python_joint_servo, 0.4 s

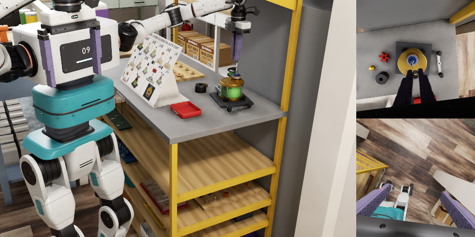R joints 130 42 -89 94 -56 115 -121, 385 -214 390, 0 0 -100, 0 -100 0, 128. L joints 59 99 -43 68 -92 107 -140, 265 709 216, 0 1 -100, 93 -36 0, 15. Torso joints 390. Base. Camera 1231 -768 727, -60 68 -43, 75 67 1
right.servo_j([2.275, 0.741, -1.546, 1.634, -0.979, 2.009, -2.106])
right.gripper.move(0.128)
left.servo_j([1.038, 1.734, -0.748, 1.191, -1.609, 1.873, -2.450])
left.gripper.move(0.015)
torso.move(0.390)
base.move(0.000, 0.000, 0.000)

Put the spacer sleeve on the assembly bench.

right.servo_j([2.274, 0.739, -1.546, 1.633, -0.979, 2.009, -2.106])
left.servo_j([1.059, 1.902, -0.952, 1.609, -1.406, 1.696, -2.167])
left.gripper.move(0.000)
